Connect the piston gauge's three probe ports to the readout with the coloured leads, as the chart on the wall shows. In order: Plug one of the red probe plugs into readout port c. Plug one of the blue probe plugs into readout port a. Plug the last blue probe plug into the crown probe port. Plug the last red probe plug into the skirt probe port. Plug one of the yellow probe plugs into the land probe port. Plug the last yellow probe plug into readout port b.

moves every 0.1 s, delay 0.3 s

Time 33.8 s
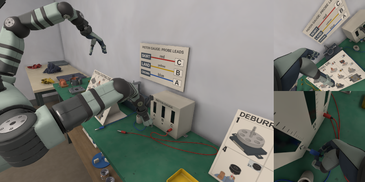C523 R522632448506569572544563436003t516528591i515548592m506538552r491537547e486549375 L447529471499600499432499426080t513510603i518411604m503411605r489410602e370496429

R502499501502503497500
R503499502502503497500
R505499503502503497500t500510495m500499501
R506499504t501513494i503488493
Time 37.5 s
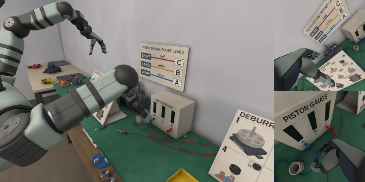C523 R514618439489565575580550468012t514522591i514557592m506536562r491534555e494533357 L447529471499600499432499426080t513510603i518411604m503411605r489410602e370496429

R482498492500474490500
R482500493500474490500
R483503494500474490500
R484506494500474491500
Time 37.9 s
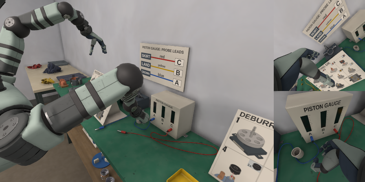C523 R508617436474568569592539497012t514522591i514557592m506536562r491534555e496531352 L447529471499600500432499426080t513510603i518411604m503411605r489410602e370496429

R484508494500474490500
R484509494500474490500
R484510494500474490500
R484511494501474490500
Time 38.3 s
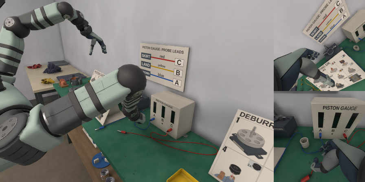C523 R501619434461573556592525532012t514522591i514557592m506536562r491534555e498531346 L447530471499600499432499426080t513510603i518411604m503411605r489410602e370496429

R486512495501475491500
R488512497500476491500
R491513499500478491500
R493513501500480492500
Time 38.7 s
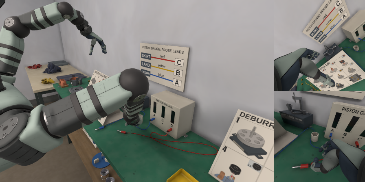C523 R493625431453580539574511567012t514522591i514557592m506536562r491534555e500534345 L447529471499600500432499426080t513510603i518411604m503411605r489410602e370496429

R495513502500481492500
R495513502500482493500
R496511501500485494500
R497507501500489496500
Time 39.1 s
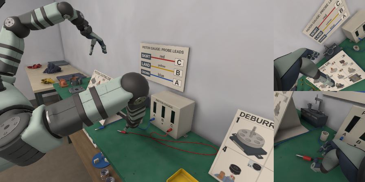C523 R490631430454586524551503586012t514522591i514557592m506536562r491534555e500537349 L447530471499600500432499426080t513510603i518411604m503411605r489410602e370496429

R498503500500494498500
hold
hold
hold
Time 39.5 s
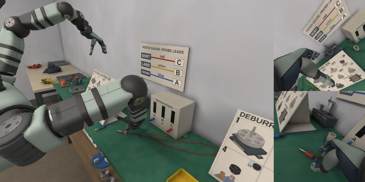C523 R490635431456588516536500593012t514522591i514557592m506536562r491534555e499540352 L447530471499600500432499426080t513510603i518411604m503411605r489410602e370496429

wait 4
R499499500
hold
hold
hold
R495506502500501500500
R492512505
R491513505501501500500
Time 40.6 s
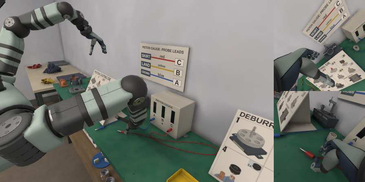C523 R489635431456588516536500593012t514522591i514557592m506536562r491534555e499540352 L447530471499600500432499426080t513510603i518411604m503411605r489410602e370496429

R493511503
R494509502
R495507501
R497504500
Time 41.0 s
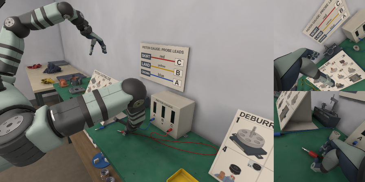C523 R487640433456588517537500593012t514522591i514557592m506536562r491534555e499544355 L447530472499600499432499426080t513510603i518411604m503411605r489410602e370496429

hold
hold
hold
hold
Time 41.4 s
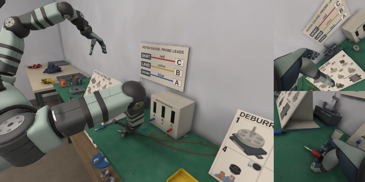C523 R485642433456588518537500593012t514522591i514557592m506536562r491534555e499546356 L447529471499600500432499426080t513510603i518411604m503411605r489410602e370496429

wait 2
Rt500503500i500496500
R500500499t500504500i500495500
Ri500495500
Rt500503500i501495500
R499500499i501495500
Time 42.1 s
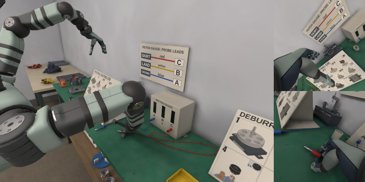C523 R486642433456588518537500593009t514524591i514554592m506536562r491534555e499546356 L447529471499600500432499426080t513510603i518411604m503411605r489410602e370496429

Rt500502500i501495500
R499500499t500498499i500499499
Rt500506496i501493495m500500499r500500499
Rt502514492i503487490m500500497r500500498
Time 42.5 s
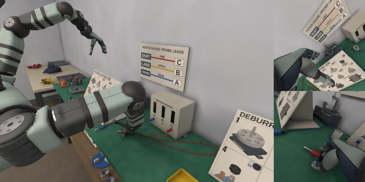C523 R486642433456588518537500593004t515526591i515550592m506536562r491534555e499546356 L447529471499600500432499426080t513510603i518411604m503411605r489410602e370496429

Ri503487492
Rt501509496i502491496m500500497r500500498
Rt501507498i502492497m500500497r500500498
Rr500500498
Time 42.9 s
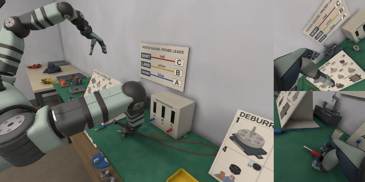C523 R486642433456588517537500593002t515527589i516548590m506536560r491534554e499546356 L447530471499600499432499426080t513510603i518411604m503411605r489410602e370496429

Rt501508497i501491496m500500497r500500498
hold
Rt501509496i500490495m500500497r500500498
R499497499
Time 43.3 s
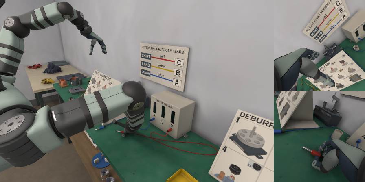C523 R486642433456588518537500593002t515527590i518548591m506536557r491534552e499546356 L447529471499600500432499426080t513510603i518411604m503411605r489410602e370496429

R499493499
R499485500500496499500i495492496m500501499r500501498
R497478501500490500500
R492473502500484500500
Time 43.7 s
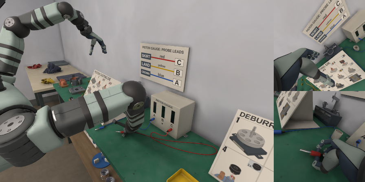C523 R486642433456588518537500593001t513527590i522546591m506536554r491534550e499546356 L447530471499600500432499426080t513510603i518411604m503411605r489410602e370496429

R487473502499478500500i500490494m500501499r500501499
R482475502499473500500
R479477503500471500500
R476482503500471500500
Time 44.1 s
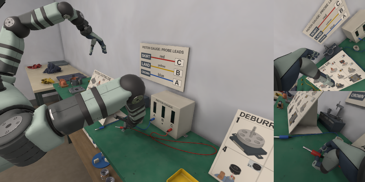C523 R483631433454588507516500599003t514527590i515548592m506537553r491535548e497539356 L447529471499600500432499426080t513510603i518411604m503411605r489410602e370496429

R473488504500471500500
R470496503500471501500t500509496
R471503503499472501500
R473510502499472500500
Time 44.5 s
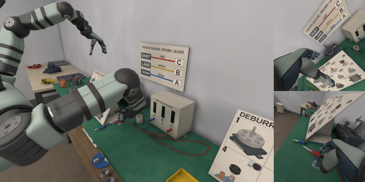C523 R475624434455589490479500598003t514527590i515548592m506538552r491536547e494537360 L447529471499600500432499426080t513510603i518411604m503411605r489410602e370496429

R475514503500472500500
R477519502500474500500
R481522502500477500500
R486523500500483500500
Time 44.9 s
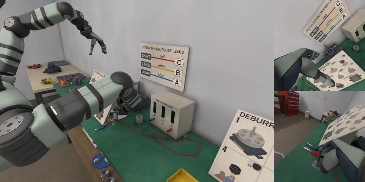C523 R462627435464588470437500578003t513527590i515548592m506538552r491536547e486545373 L447530471499600500432499426080t513510603i518411604m503411605r489410602e370496429

R493522499500491500500t500509496i502489493
R497520499
R499517499500499500500
R500511499i499491495
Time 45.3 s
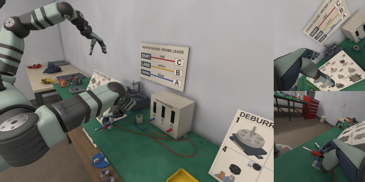C523 R456637436472588462420501559003t513527590i516548592m506538552r491536547e481557381 L447530472499600499432499426080t513510603i518411604m503411605r489410602e370496429

hold
hold
Ri502490494
hold
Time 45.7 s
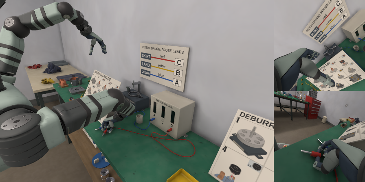C523 R456642436473588461419500559003t511527590i517547592m506538552r491536547e480562382 L447529471499600500432499426080t513510603i518411604m503411605r489410602e370496429

R499500498t501506498i501493496 L498501499
Rt500502499i500498499 L490506503500498499500
R498500497t500499500i500501500 L480512507499497497500
R498499497 L470519512498495496500
R498498498t500498500 L463524516497494495500
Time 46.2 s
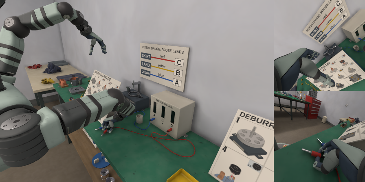C523 R456642436473588462419501559003t511527590i515547592m506538552r491536547e480562382 L447530472500600500433499426080t513510603i518411604m503411605r489410602e368496430

R500493500i500500499 L459526518497493495500
R502486503500502499500t500496500i500503499 L457528518497493495500
R507479508500505498500t501493500i499509499m500499503r500499503 L457529518497492495500
R510473513499509497500t502494501m500499505r500498505 L457528517497492494500
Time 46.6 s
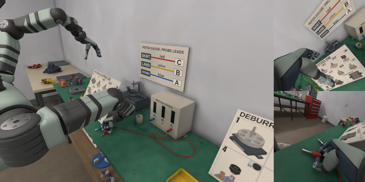C523 R456642435473588461419501559006t511525590i515549592m506538552r491536547e480561382 L434539478506600497438501421080t513510603i518411604m503411605r489410602e351501439

R510462514499515494500t502498501i499505500r500498506 L457528517497492494500
R507453511498519492500t502502501m500500505 L457528518497493495500
R502447504498521492500m500500505r500500503 L457528518497493495500e464538511
R498446499497522492500t501502500r500500502 L457529518497492495500e466543510
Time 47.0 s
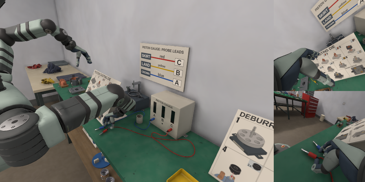C523 R459633440472589463425504566015t512519590i514557591m506537556r491534551e480552380 L416551486515599493448502415080t513510603i518411604m503411605r489410602e331513446

R495445496497523491500m500500503e490443477 L457529518497492495500e468546507
R494446496497523491500e485448475 L459528517497493495500e473550506
R494446495497524491500 L462526515497493495500e479550505
R494446496497525491500 L466523514497494496500e484544502
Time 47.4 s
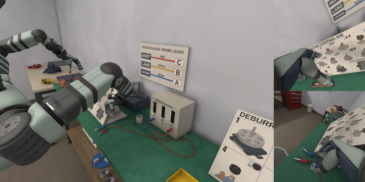C523 R460613443472590468446513583013t514521591i514557591m506537561r491534554e479532375 L400562493523597491457502410080t513510603i518411604m503411605r489410602e319526449

R494447496497525490500 L474517510498495497500e490532500
R494450496497525490500 L482511506
R494451496497525490500 L491505502500498500500
R493452496497525491500
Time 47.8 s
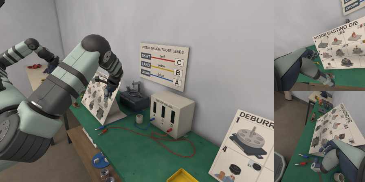C523 R457588442474593474486523596013t514522591i514557591m506537562r491534555e467507362 L383574501531594489467500406080t513510603i518411604m503411605r489410602e308550451

R493456496497523491500 L501499498500500500500
R494462497498520492500
R496470497498516494500
R497479498498511496500
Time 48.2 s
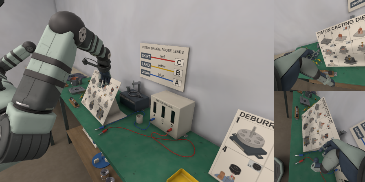C523 R454570441478595478520527594013t514522591i514557591m506537562r491534555e455498356 L380576502532594489469500405080t513510603i518411604m503411605r489410602e307552450

R499490498499505498500
hold
hold
R500499498
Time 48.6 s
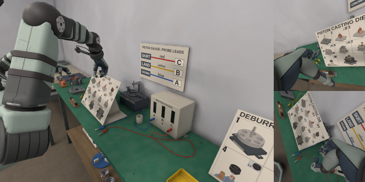C523 R452556441482596479545527585013t514522591i514557591m506537562r491534555e443494355 L380576502532594489469500405080t513510603i518411604m503411605r489410602e307552450

hold
hold
L499498498
R501500497
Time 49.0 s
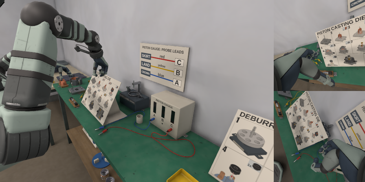C523 R453556440482596479545527585013t514522591i514557591m506537562r491534555e443494355 L380576502532594489469500405080t513510603i518411604m503411605r489410602e307552450

L500498497
hold
R500499498
hold
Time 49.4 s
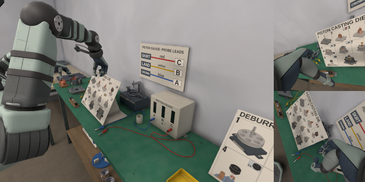C523 R453556440482596479545527585013t514522591i514557591m506537562r491534555e443494354 L380576502532594489469500405080t513510603i518411604m503411605r489410602e307552450

B501502499
B503508497
B506517495
B508526492
B511534490
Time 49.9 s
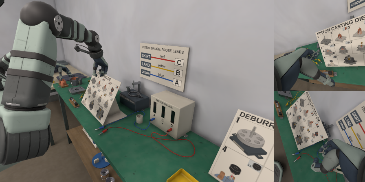C523 R453556440482596480545527585013t514522591i514557591m506537562r491534555e443494355 L380576502532594489468500405080t513510603i518411604m503411605r489410602e307552452

B514541487
B516546485
B518551483
B519554483
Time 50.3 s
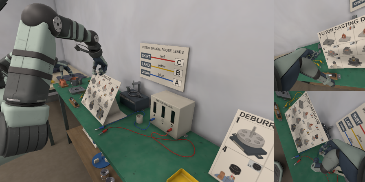C523 R449556449481596480547527584013t514522591i514557591m506537562r491534555e436494366 L378576513532594488466500406080t513510603i518411604m503411605r489410602e303552466

B520557482
B520558482
B520557481
R500499498 B519556482
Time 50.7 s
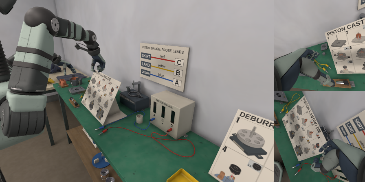C523 R444556464480596481551527582013t514522591i514557591m506537562r491534555e428494380 L375576531532594487462500407080t513510603i518411604m503411605r489410602e299552484

B518553483
B517549485
B515543486
B512536488
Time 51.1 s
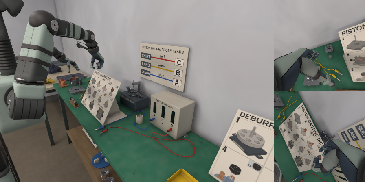C523 R437556486479596482556527579013t514522591i514557591m506537562r491534555e416494404 L373576557531594485457500410080t513510603i518411604m503411605r489410602e294552518

B510529490
B507521494
B504513496
hold
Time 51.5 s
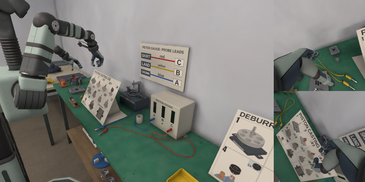C523 R434556500478596483559527576013t514522591i514557591m506537562r491534555e410494417 L373576573530594484453500412080t513510603i518411604m503411605r489410602e292552536

hold
hold
hold
hold
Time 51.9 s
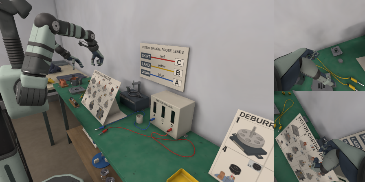C523 R433556504478596483560527576013t514522591i514557591m506537562r491534555e409494420 L373576577530594483452500412080t513510603i518411604m503411605r489410602e292552539

hold
hold
hold
hold
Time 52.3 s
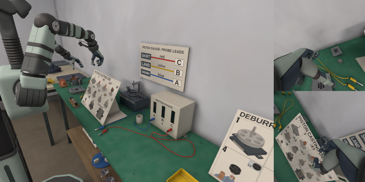C523 R434556503478596483560527576013t514522591i514557591m506537562r491534555e409494421 L373576577530594483452500412080t513510603i518411604m503411605r489410602e292552539

hold
hold
Rt501499502i500501503m499500502r500500501
Rt501493508i499509510m499501513r500499507
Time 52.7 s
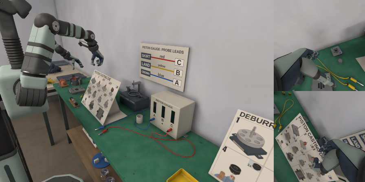C523 R434556503478596483560527576013t514522591i514557591m506537562r491534555e409494421 L373576577530594484452500412080t513510603i518411604m503411605r489410602e292552539

Rt500481514i501522514m498515532r499504527
Rt500472511i503528510m498541540r498530545
Rt499474505i504520504m499550530r499552540
Rt498484499i503510499m500536512r499552522
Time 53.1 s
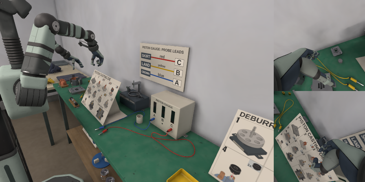C523 R434556503478596483560527576018t515518595i513562598m505536569r491533559e409494421 L373576577530594483452500412080t513510603i518411604m503411605r489410602e292552539

Ri502504499m500521501r498529504
Rr499514498
hold
hold
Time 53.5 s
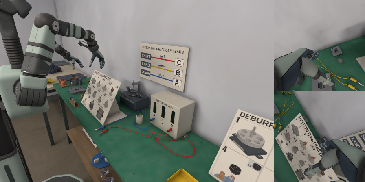C523 R434556503478596483560527576080t514492604i517587605m503581606r490576604e409494421 L373576577530594484452500412080t513510603i518411604m503411605r489410602e292552539

hold
R506500505t500509502i500497501m500497500r500497500
R514501514t500512502i500494501m500493500r500494500
R522506522500499500500t500515501i500491501m500490500r500491500
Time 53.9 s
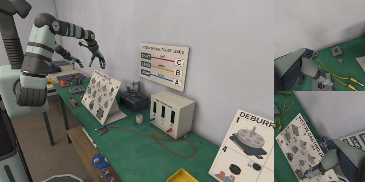C523 R434556503478596483560527576081t512490603i518589604m503589605r489590602e409494421 L373576577530594484452500412080t513510603i518411604m503411605r489410602e292552539

R526511527t500513500i500490500m500489500r500490500
R524518524t500511500i500489500m500489500r500489500
R519523519501499500500i500489500m500489500r500489500
R512521511t500507500i500489500m500489500r500489500
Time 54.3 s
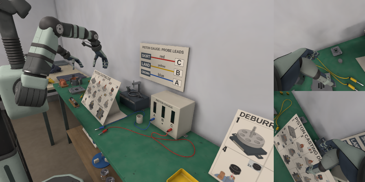C523 R440558511478596483559527576067t512502605i518581606m503582605r489583602e413500430 L373576577530594484452500412080t513510603i518411604m503411605r489410602e292552539

R506517505t500506500i500499500m500499500r500494500
R502509500t501517498i500495500m500499500r500497500
Rt500501500i500498500m500498500r500499500
R500500498t500499500i500495500m500495500r500496500
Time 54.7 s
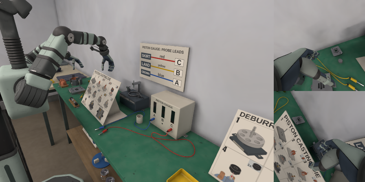C523 R448567519478596483558527577044t512512605i518568605m503569605r489569602e417507437 L373576577530594484452500412080t513510603i518411604m503411605r489410602e292552539

Ri500497500m500495500
Rt501506499i500495499m500499499
Rt500499500i500499500m500498500
hold
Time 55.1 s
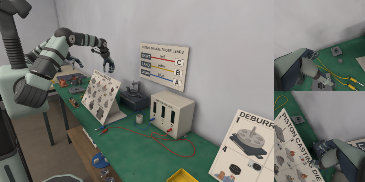C523 R448569519478596483558527577037t512517604i518565605m503566605r489566602e418507437 L373576577530594484452500412080t513510603i518411604m503411605r489410602e292552539

hold
R498507497500501500500
R497514496
R496516495
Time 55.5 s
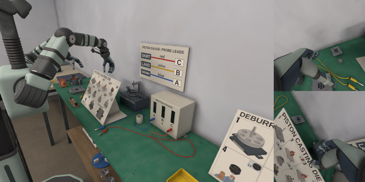C523 R448569519478596483558527577034t513518604i518563605m503565605r489564602e418507437 L373576577530594484452500412080t513510603i518411604m503411605r489410602e292552539

R495514495
R494512494
R494511494
R494511494
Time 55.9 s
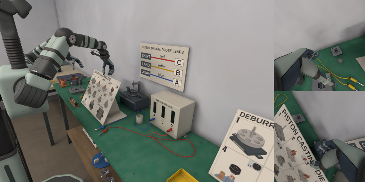C523 R447574518478596483559527576036t512516604i518564605m503564605r489564602e418507437 L373576577530594483452500412080t513510603i518411604m503411605r489410602e292552539

R495510495
R497506496
hold
hold
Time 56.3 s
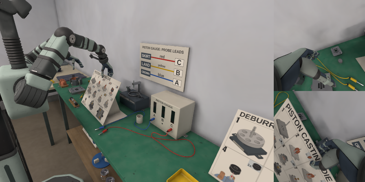C523 R444579516478596483559527576036t512516604i518564605m503564605r489564602e418507436 L373576577530594484452500412080t513510603i518411604m503411605r489410602e292552539

hold
Rt500503500i500496500m500496500r500496500
Rt500504500i500494500m500495500r500494500
Rt500504500m500495500
Rt500504500i500494500m500495500r500494500
